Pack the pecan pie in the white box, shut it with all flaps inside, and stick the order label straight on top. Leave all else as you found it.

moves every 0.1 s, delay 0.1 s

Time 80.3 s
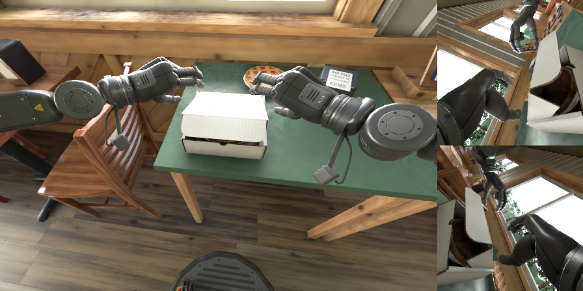C554 R526566331475563573426439528062t515508624i524585625m506585625r490541565l478539559e623525254 L480570347543565562420559494063t515492624i523415625m506415625r490460566l479461559e375538272

R482489495488508504500 L518512554486500502500
R482489494488508504500e477472508 L518511554487500502500
R483488493489508504500e478475506 L519511553487499502500
R482489494489508504500e477476506 L519512552487499502500
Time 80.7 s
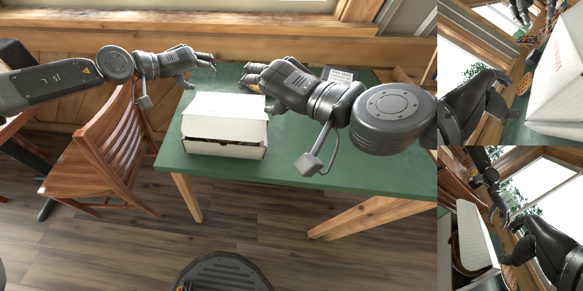C554 R519562328479574564433441546062t515508624i524585625m506585625r490540566l479539560e614511257 L487575369542578547418555483063t515492624i523415625m506415625r490460566l479461559e387544289

R481490494488508504500e476479507 L519512550487499502500
R475494493487508504500 L517515540489500501500
R469499493487508505500 L514517524491500501500
R462503492487509505500 L511521512493499501500
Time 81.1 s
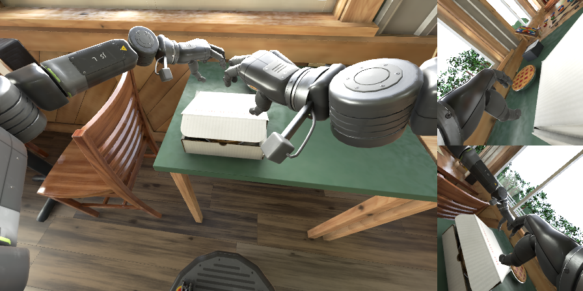C554 R510560325481583553443447563062t515508624i524585625m506585625r490540566l479539560e603501260 L494582386540586532417549473063t515492624i523415625m506415625r490460566l479461559e406549303

R459505491486510505500e452482518 L510521506494499501500
R463505492488509504500e456485514 L509520503495500501500
R471504494490506503500e466491510 L507515502496500501500
R483502496494504502500e480496507 L505509501
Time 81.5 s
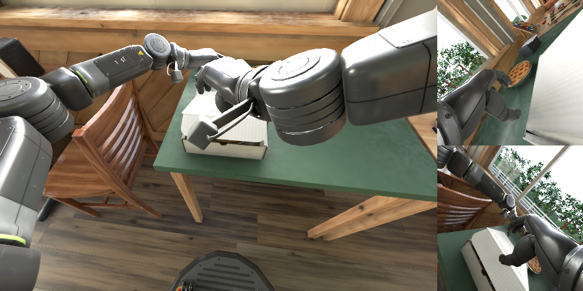C554 R494562322482590539455457578062t515508624i524585625m506585625r490540566l479539560e585494267 L498591389539589524417545469063t515492624i523415625m506415625r490460566l479461559e416552307

R493500497e491499504
Re498500501
hold
hold
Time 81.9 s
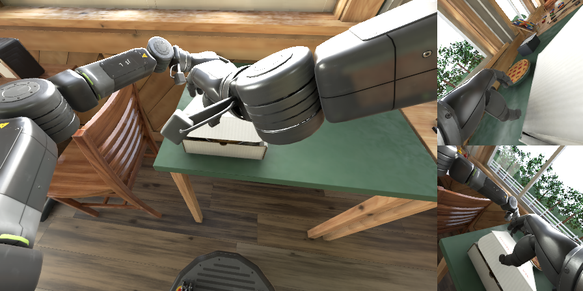C554 R491563321481591536457459581062t515508624i524585625m506585625r490540566l479539560e580493268 L499593389539589523416545468063t515492624i523415625m506415625r490460566l479461559e417553308

hold
L501499499
hold
R501500500 L502500499
hold
L501499499
R501498499
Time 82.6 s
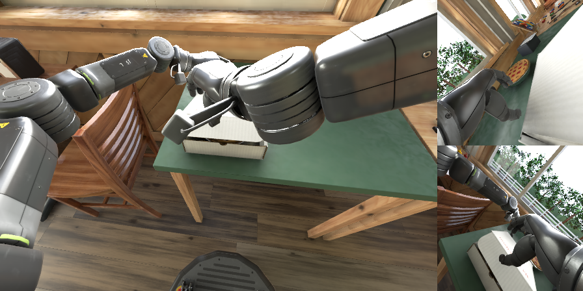C554 R491563321481591536457459581062t515508624i524585625m506585625r490540566l479539560e580493268 L499593389539589523416545468063t515492624i523415625m506415625r490460566l479461559e417554308

L500498499
R501499499
R501503499 L500499497
R501507499 L500500493
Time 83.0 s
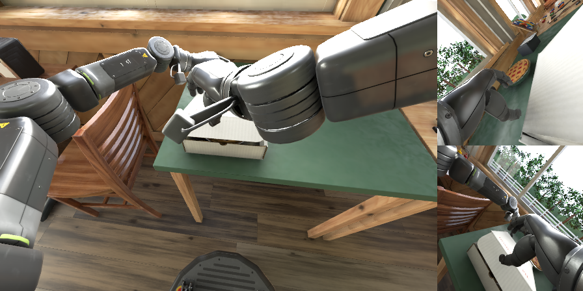C554 R491563322481591536457459581062t515508624i524585625m506585625r490540566l479539560e580493268 L499593389539589523416545468063t515492624i523415625m506415625r490460566l479461559e417554308

R501512500500500501500 L500501490
R501516500502500501500 L500501489
R502518501504500502500 L500501492
R502519501506500503500e502521518
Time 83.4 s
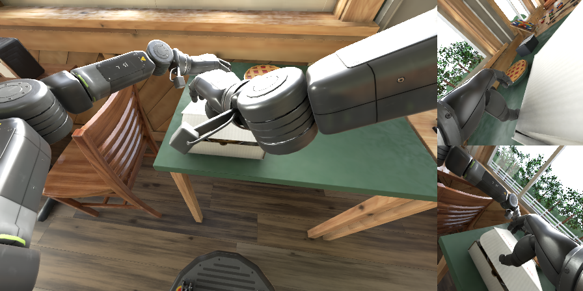C554 R491568322480591538458457580062t515508624i524585625m506585625r490540566l479539560e580497272 L499594386539589524416545468063t515492624i523415625m506415625r490460566l479461559e415553307

R503517503 L501499498
R502517506502500501500
R502515509503500502500
R503514511506500503500t500501500
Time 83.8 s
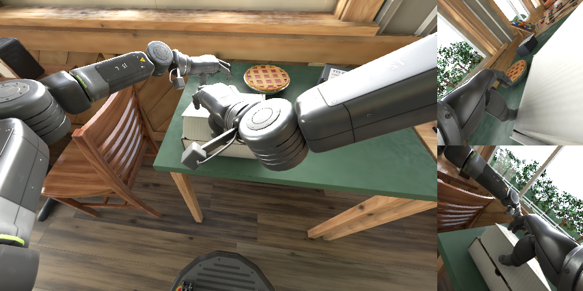C554 R492576324478588542459453578064t515507624i524585625m506585625r490540566l479539560e581504278 L499594385539589523416545468063t515492624i523415625m506415625r490460566l479461559e414553307

R504512513505500503500
R504511514503500501500t499504500e504517509
R502511512500500499500e498509506
R501513509496500497500t497506500e493500503
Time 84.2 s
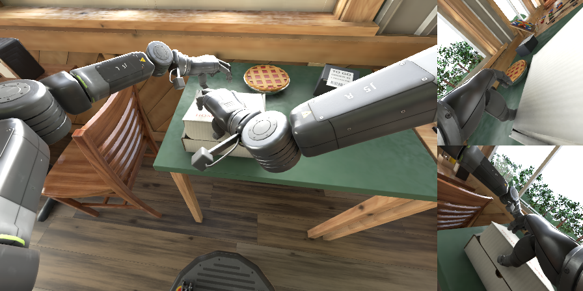C554 R493581329476585546460448575066t518504624i524585625m506585625r490540566l479539560e583513283 L499594386539589523416545468062t514492624i523415625m506415625r490460566l479461559e414553307

R499514507489500494500t496507500
R498513505484500491500t495508500e483485497 Lt503501500
R497512502480500489500e482485497
R497515497479500489500t494509500e482492500 Lt504501501
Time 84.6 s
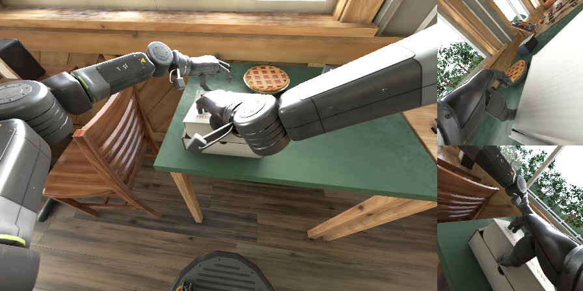C554 R492585332484593532456464583069t518505624i524589625m506588624r490540566l479539560e578509283 L499594386539589524416545468061t513491624i523415625m506415625r490460566l479461559e414554307

R496522491481500491500t494509500i500494501e486501505 Lt505502501
R496528487484499492500i501492501m501495502e490511510
R496530485486498493500i501489502m502493503e492513511 L501499503t507501500
R499501502500500500500i502486502m502490504e500500500 L499501502500500500500
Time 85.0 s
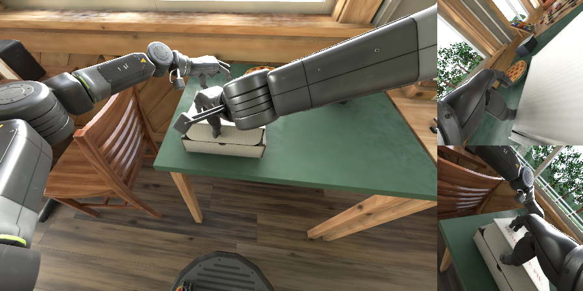C554 R492584331491598518456479588069t513510624i522595624m504593623r490540566l479539560e575507283 L499594387538589524416544469063t512492625i523415625m506415625r490460566l479461559e414554308

R499501502500500500500i502482502m503487504e499498499
Rt499503500i502484501m503487502e496498500
Ri501489499m502492500
Ri500490499
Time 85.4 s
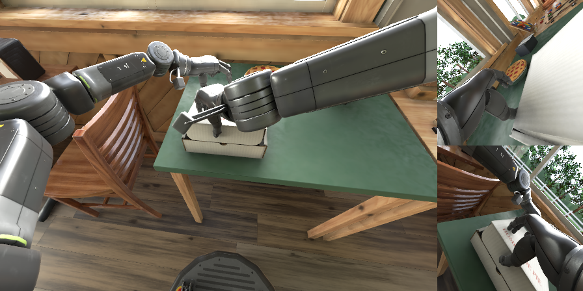C554 R492583331489597521458476588065t514505624i524586626m506586627r490540566l479539560e577507282 L499595386539589523416544469061t517491625i523415625m506415625r490460566l479461559e415554307

R499504496t499509500 Lt502503500
Rt499510500m500493499 Lt501503500
R499503496 L500498498
R499502496t499511499
